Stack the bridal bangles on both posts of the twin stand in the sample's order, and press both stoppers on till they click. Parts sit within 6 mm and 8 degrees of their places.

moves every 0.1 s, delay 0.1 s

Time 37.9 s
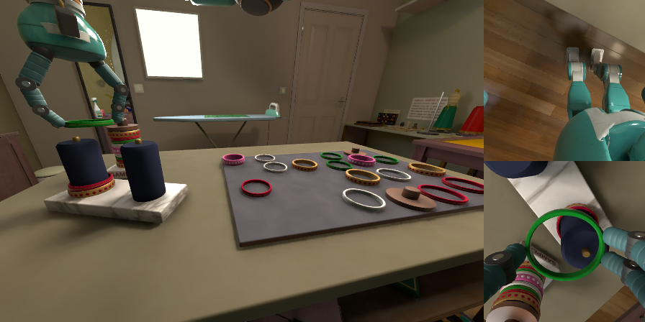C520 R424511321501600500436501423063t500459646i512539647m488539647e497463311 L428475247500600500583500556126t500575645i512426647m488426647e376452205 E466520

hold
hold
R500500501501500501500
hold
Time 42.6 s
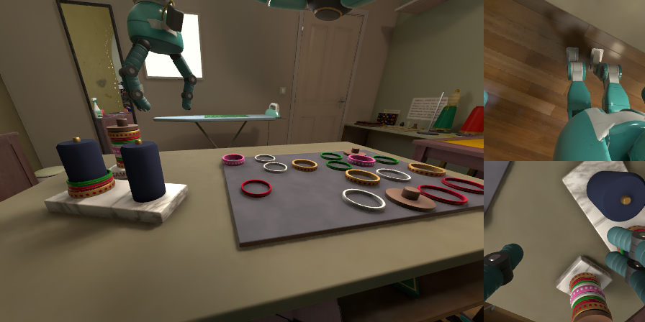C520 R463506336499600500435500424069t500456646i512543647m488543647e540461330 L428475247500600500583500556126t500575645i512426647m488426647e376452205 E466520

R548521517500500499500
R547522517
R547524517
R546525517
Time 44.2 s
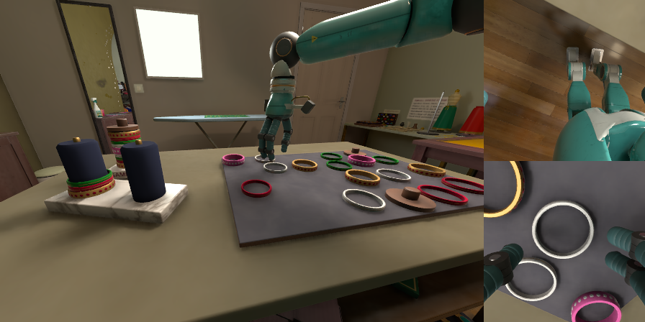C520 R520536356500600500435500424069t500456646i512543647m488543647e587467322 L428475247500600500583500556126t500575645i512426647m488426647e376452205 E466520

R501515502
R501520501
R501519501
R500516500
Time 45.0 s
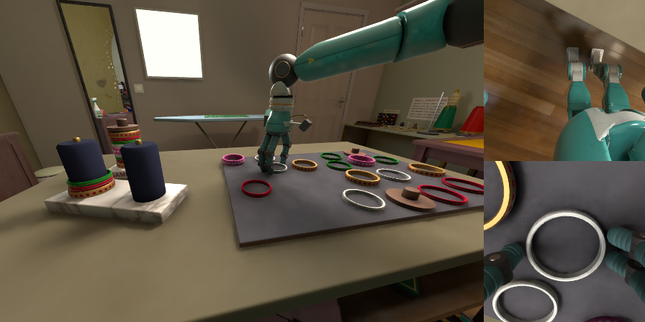C520 R520546356500600500435500424069t500456646i512543647m488543647e586471323 L428475247500600500583500556126t500575645i512426647m488426647e376452205 E466520

Rt500505500i500495500m500495500
hold
R500500500
Rt500505500i500495500m500495500
Rt500501500i500495500m500495500
Ri500499500m500500499
Rt500502500m500499500
hold
Rm500499500
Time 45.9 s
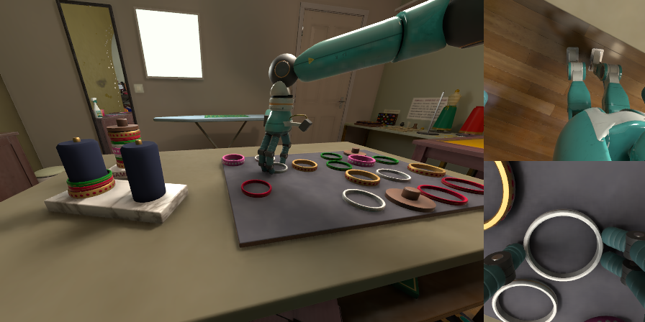C520 R520546356500600500435500424063t500459646i512539647m488539647e586471323 L428475247500600500583500556126t500575645i512426647m488426647e376452205 E466520

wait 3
R500500500
hold
R500499500
R500498500
R499492500
R497484499
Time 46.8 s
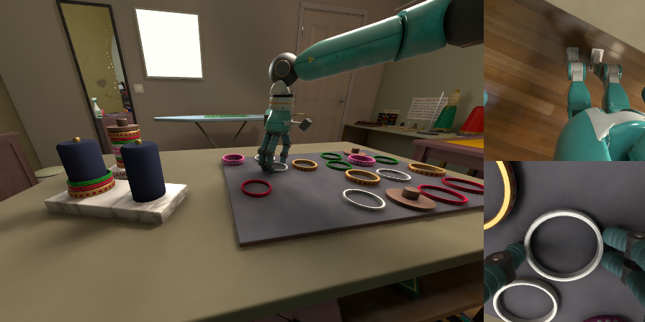C520 R520545356500600500435500424063t500459646i512539647m488539647e586470323 L428475247500600500583500556126t500575645i512426647m488426647e376452205 E466520

R489475496
R476468491
R464466487
R458470485
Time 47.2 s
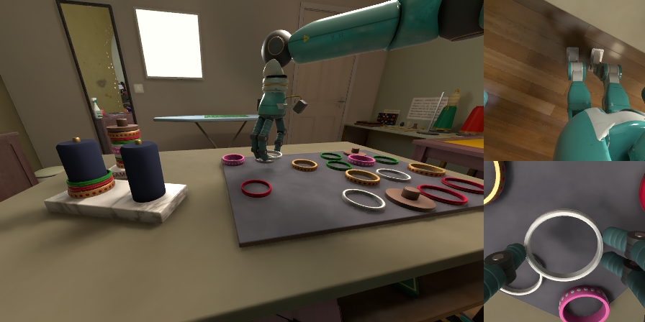C520 R511532353500600500435500424063t500459646i512539647m488539647e581468325 L428475247500600500583500556126t500575645i512426647m488426647e376452205 E466520

R454475483
R452479483
R451481483499500500500
R451483482
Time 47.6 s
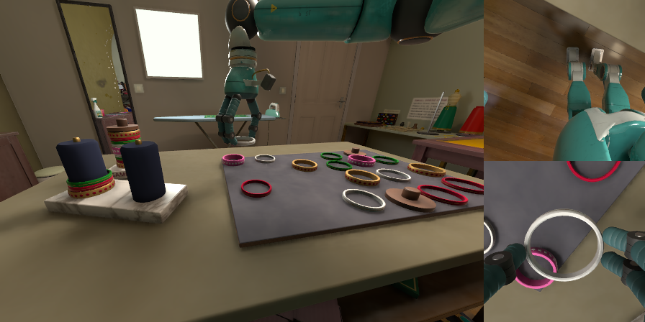C520 R490522346500600500435500424063t500459646i512539647m488539647e564468330 L428475247500600500583500556126t500575645i512426647m488426647e376452205 E466520

R450485482e453495505
R450487482
R450488482
R449488482
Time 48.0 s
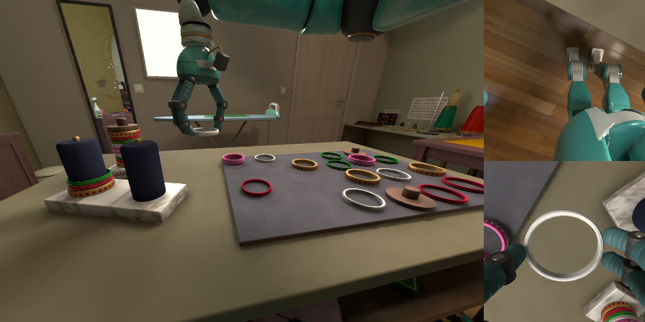C520 R468515338500600500435500424063t500459646i512539647m488539647e543466331 L428475247500600500583500556126t500575645i512426647m488426647e376452205 E466520

R449490482
R448491482
R448493482
R448494482
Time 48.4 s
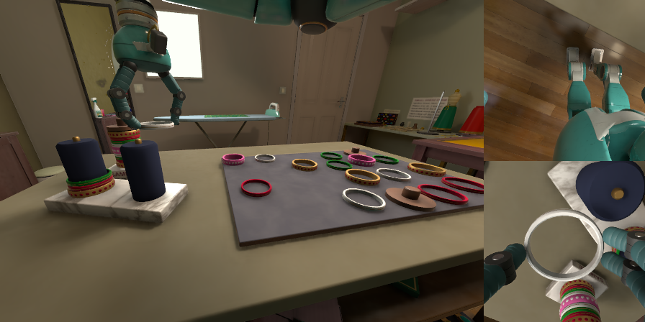C520 R446511330500600500434500424063t500459646i512539647m488539647e521464326 L428475247500600500583500556126t500575645i512426647m488426647e376452205 E466520

R449495482
R450497482500500501500
R456501485
R468505490
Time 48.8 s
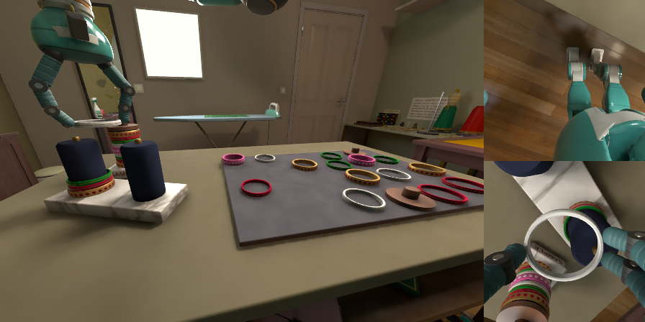C520 R425510322500600500435500424063t500459646i512539647m488539647e499462313 L428475247500600500583500556126t500575645i512426647m488426647e376452205 E466520

R482506494
hold
R499501500
hold
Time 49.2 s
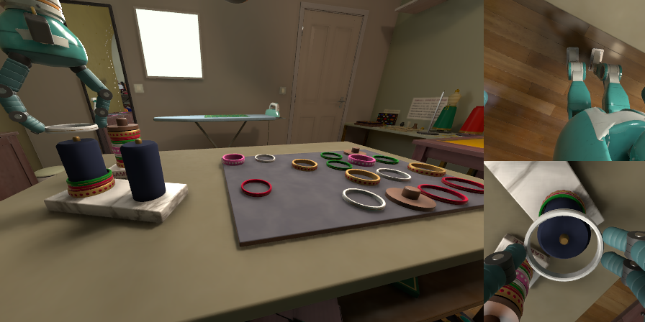C520 R421512321500600500435500424063t500459646i512539647m488539647e495463309 L428475247500600500583500556126t500575645i512426647m488426647e376452205 E466520

hold
R500505500
R500511501
R500514501
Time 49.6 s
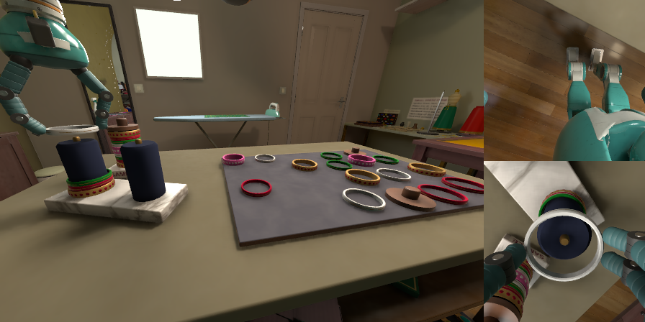C520 R421514321500600500434500424063t500459646i512539647m488539647e495464310 L428475247500600500583500556126t500575645i512426647m488426647e376452205 E466520

R500513500
R500516500
R500522500
R500529500
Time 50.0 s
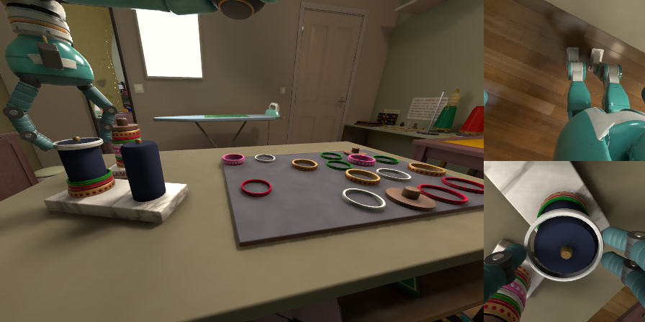C520 R421522321500600500435500424063t500459646i512539647m488539647e495468310 L428475247500600500583500556126t500575645i512426647m488426647e376452205 E466520

R500532500
R500528500
R500520500
R500510500500500500500
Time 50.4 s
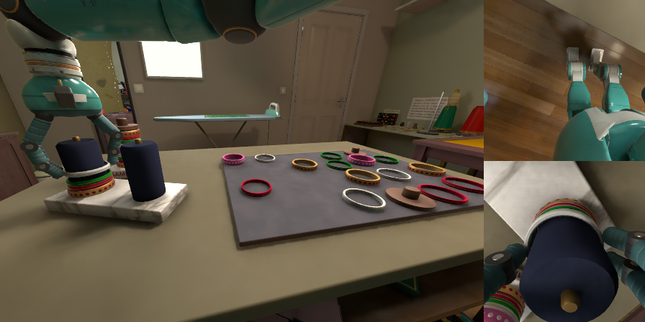C520 R421533321500600500435500424063t500459646i512539647m488539647e496474310 L428475247500600500583500556126t500575645i512426647m488426647e376452205 E466520

R500503500
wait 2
Rt500501500m500499500
Rt500499500i500499500m500499500
Rt500498500i500502500m500502500
Rt500497500i500503500m500503500
Rt500496500i500505500m500505500
hold
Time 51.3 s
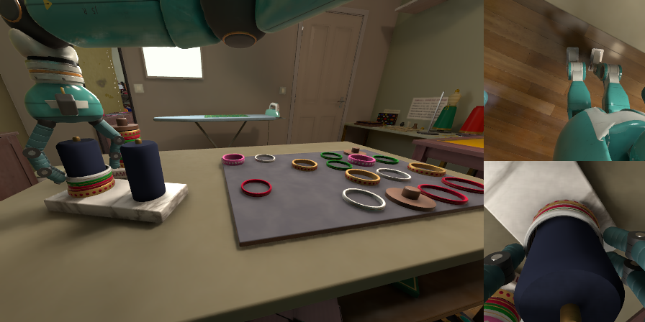C520 R421534321500600500435500424069t500456646i512542647m488542647e495474310 L428475247500600500583500556126t500575645i512426647m488426647e376452205 E466520

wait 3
R500499500
hold
R500498500
R500494500
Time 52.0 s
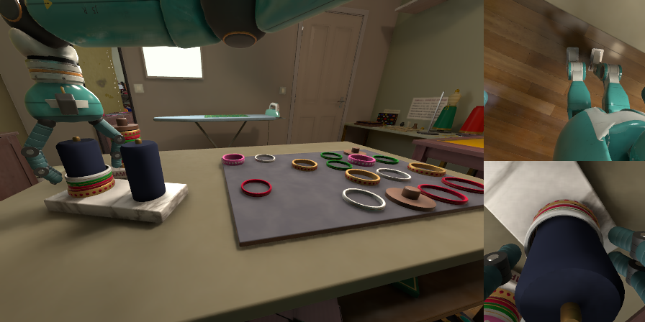C520 R421534321500600500435500424072t500455646i512544647m488544647e495474310 L428475247500600500583500556126t500575645i512426647m488426647e376452205 E466520

R500485500
R500472500
R500458500
R504451502
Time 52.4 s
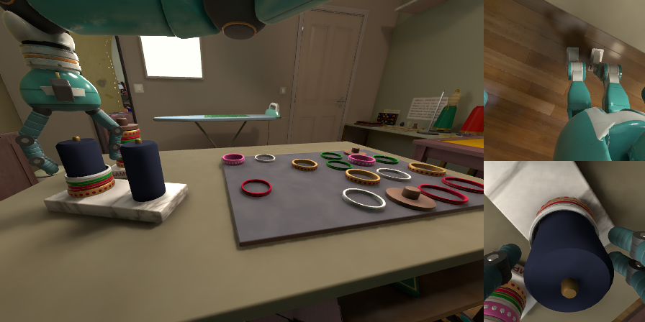C520 R421525321500600500435500424072t500455646i512544647m488544647e495468310 L428475247500600500583500556126t500575645i512426647m488426647e376452205 E466520

R511451507
R522462515
R534477523
R542493529
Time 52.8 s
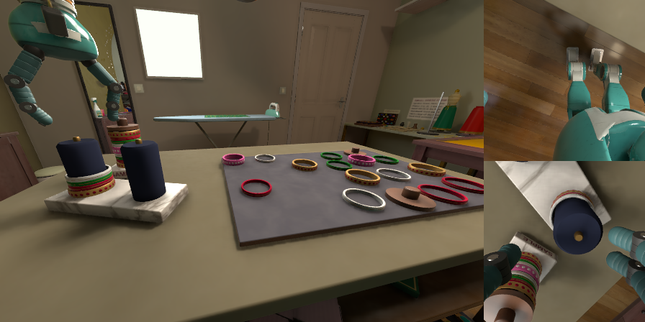C520 R427506325500600501435500424072t500455646i512544647m488544647e503460316 L428475247500600500583500556126t500575645i512426647m488426647e376452205 E466520

R544504530
R543511530
R542516529
R542519529
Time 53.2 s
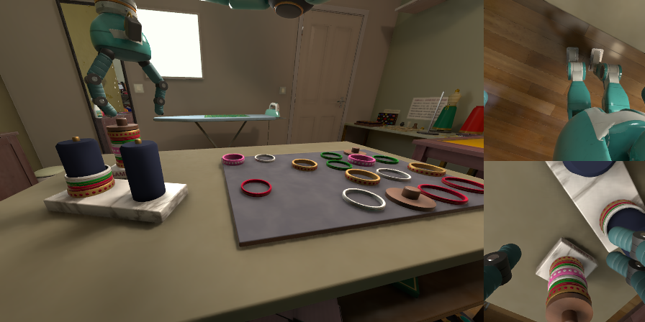C520 R446509338500600500434500424072t500455646i512544647m488544647e522463326 L428475247500600500583500556126t500575645i512426647m488426647e376452205 E466520

R542521529
R541523528
R540524527
R539525527
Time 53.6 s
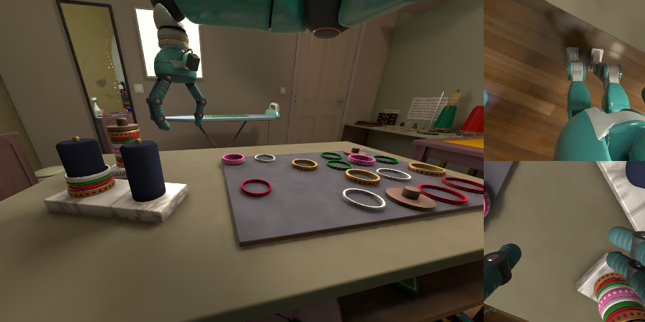C520 R464518351500600500435500424072t500455646i512544647m488544647e538468331 L428475247500600500583500556126t500575645i512426647m488426647e376452205 E466520

R539525527501500500500
R538526527
R537526526
R532523523
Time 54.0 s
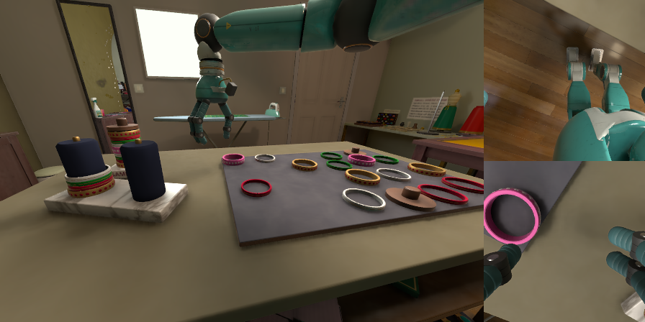C520 R480529362500600500435500424072t500455646i512544647m488544647e551472331 L428475247500600500583500556126t500575645i512426647m488426647e376452205 E466520

R524517517
R514510510
R506504504
hold
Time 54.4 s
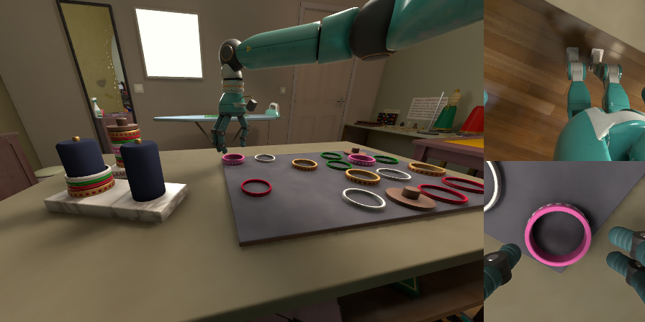C520 R489535369500600500435500424072t500455646i512544647m488544647e555474331 L428475247500600500583500556126t500575645i512426647m488426647e376452205 E466520

hold
hold
hold
R499507503
R498515506
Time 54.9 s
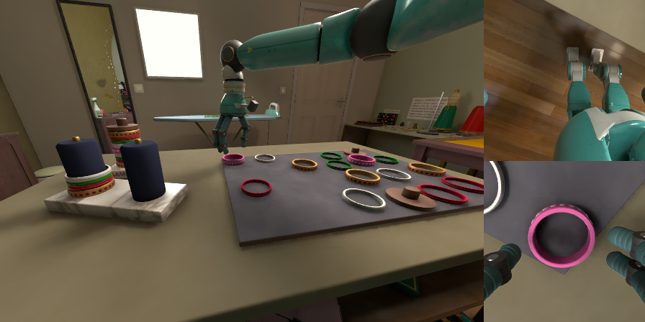C520 R489536369500600500435500424072t500455646i512544647m488544647e555475331 L428475247500600500583500556126t500575645i512426647m488426647e376452205 E466520

R499519505
R499518502
R500515500
R500510500
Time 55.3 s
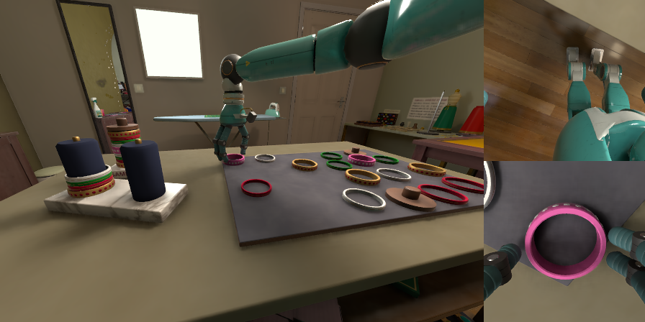C520 R489544370500600500435500424072t500455646i512544647m488544647e553478331 L428475247500600500583500556126t500575645i512426647m488426647e376452205 E466520

R500505500
hold
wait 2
Rt500505500i500495500m500495500
hold
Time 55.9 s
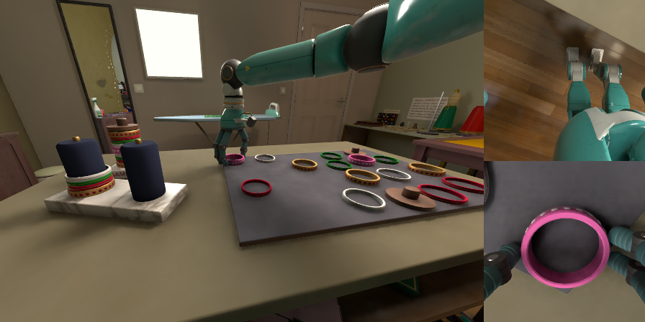C520 R489545370500600500435500424072t500454646i512544647m488544647e553479331 L428475247500600500583500556126t500575645i512426647m488426647e376452205 E466520

hold
Rt500505500i500495500m500495500
Rt500500499i500500499m500495500
Rt500502500i500499500m500499500
Rt500505499i500497499m500498499
Ri500497500
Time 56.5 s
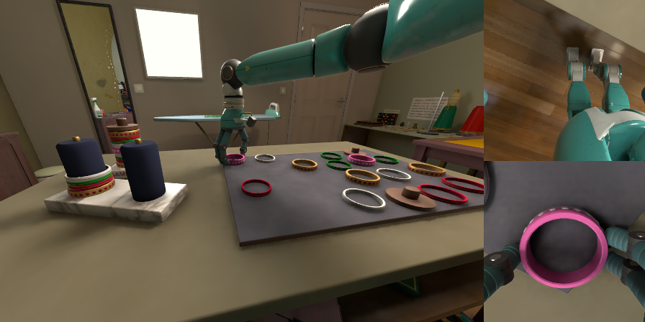C520 R489545370500600500435500424065t500457646i512540647m488539647e553479331 L428475247500600500583500556126t500575645i512426647m488426647e376452205 E466520

R498496499i500496500m500497500
R495488496t500505500m500496500
R486479489
R475473481
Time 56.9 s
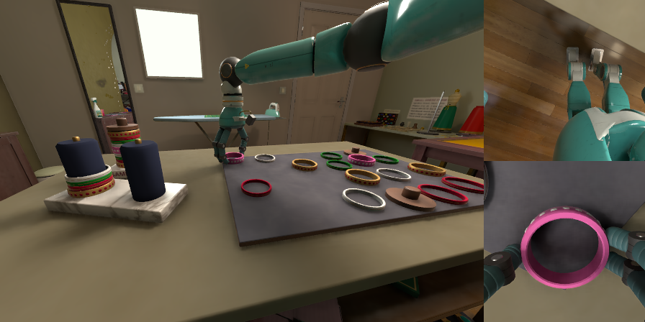C520 R487542369500600500435500424064t500459645i512540647m488539647e552477331 L428475247500600500583500556126t500575645i512426647m488426647e376452205 E466520

R465470475
R461470472
R460471471
R459473470
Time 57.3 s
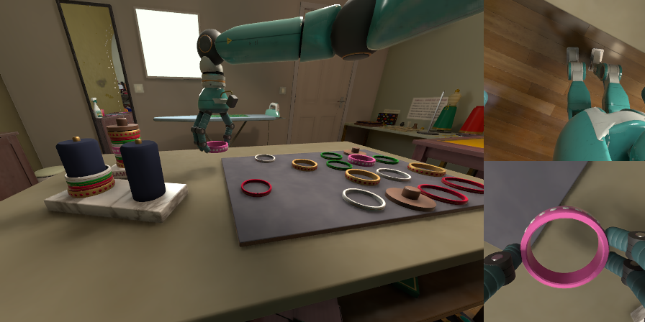C520 R473529358500600500435500424064t500459646i512540647m488539647e542472331 L428475247500600500583500556126t500575645i512426647m488426647e376452205 E466520

R459474470499500500500
R459475470
R458476470
R457478469
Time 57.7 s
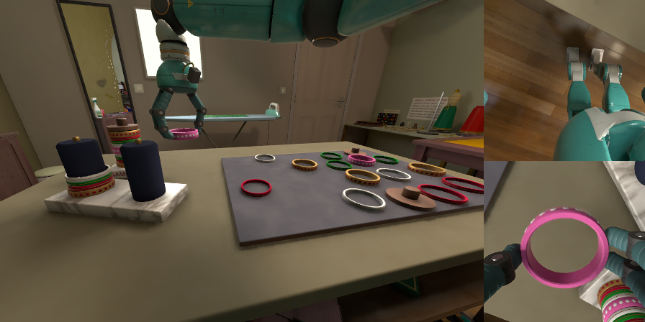C520 R455518345500600500435500424064t500459646i512540647m488539647e526467328 L428475247500600500583500556126t500575645i512426647m488426647e376452205 E466520

R457481469
R456483469
R455488468
R455494468
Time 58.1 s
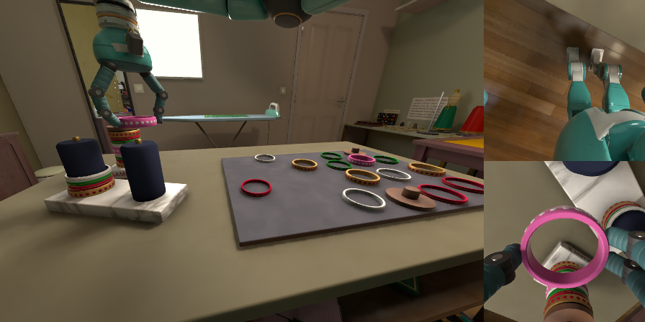C520 R436510332500600500435500424064t500459646i512540647m488539647e507463319 L428475247500600500583500556126t500575645i512426647m488426647e376452205 E466520

R462501473
R473507481
R485509489
R494505496
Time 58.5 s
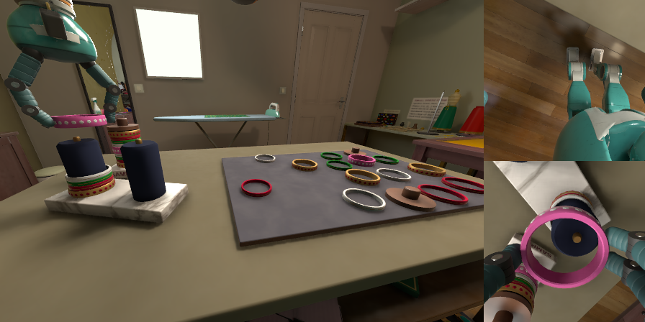C520 R422511321500600500435500424064t500459646i512540647m488539647e495463310 L428475247500600500583500556126t500575645i512426647m488426647e376452205 E466520

hold
hold
hold
R500506500
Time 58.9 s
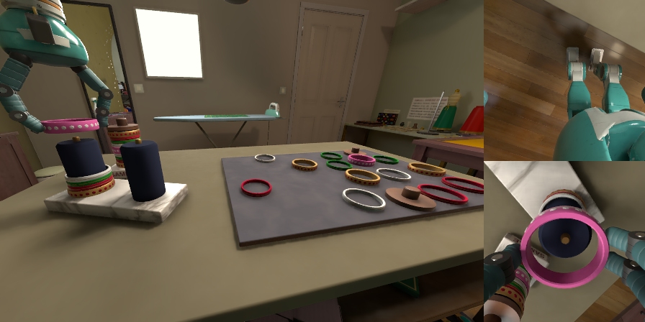C520 R421512321500600500435500424064t500459646i512540647m488539647e495463310 L428475247500600500583500556126t500575645i512426647m488426647e376452205 E466520

R499511500
R499515501
R500517501
R500525500
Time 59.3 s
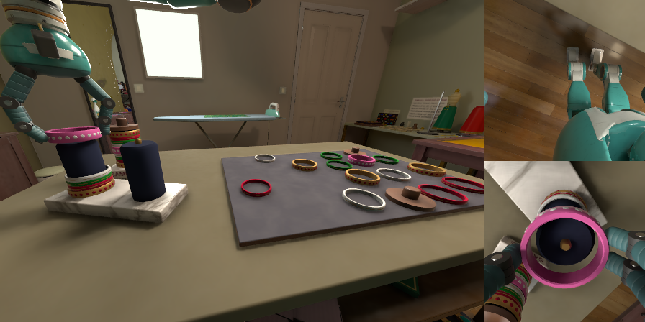C520 R420518321500600500435500424064t500459646i512540647m488539647e495466310 L428475247500600500583500556126t500575645i512426647m488426647e376452205 E466520

R500532500
R500532500
R500526500
R500515500
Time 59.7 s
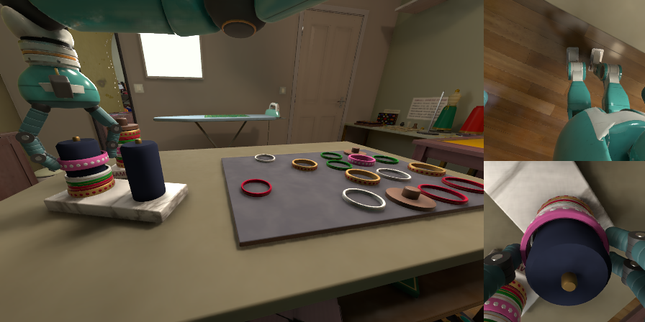C520 R421530321500600500435500424064t500459646i512540647m488539647e496473311 L428475247500600500583500556126t500575645i512426647m488426647e376452205 E466520

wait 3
R500500500t500502500i500498500m500498500
Rt500499500i500499500m500499500
Rt500498500i500502500m500502500
Rt500498500i500503500m500503500
hold
Rt500499500
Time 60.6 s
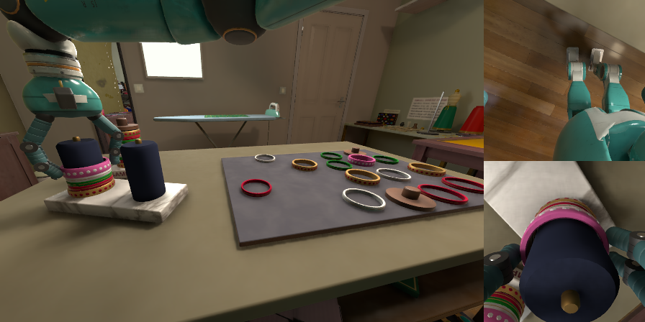C520 R421532321500600500435500424069t500456646i512542647m488542647e496473311 L428475247500600500583500556126t500575645i512426647m488426647e376452205 E466520

R500499500
Rm500501500
R500499500
R500499500
R500493500
R500484500
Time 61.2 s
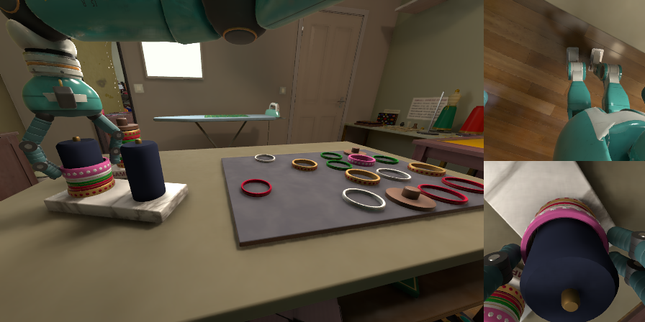C520 R421531321500600500435500424069t500456646i512543647m488542647e496473311 L428475247500600500583500556126t500575645i512426647m488426647e376452205 E466520

R500471500
R500457500
R505450503
R513450507
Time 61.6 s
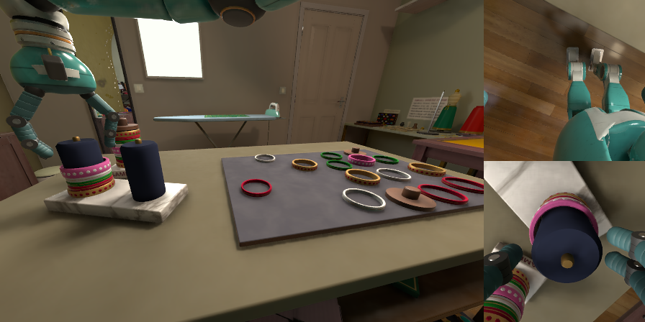C520 R421516321499600500435500424069t500456646i512543647m488542647e496464311 L428475247500600500583500556126t500575645i512426647m488426647e376452205 E466520

R524458514
R536470520
R544484525
R547496527
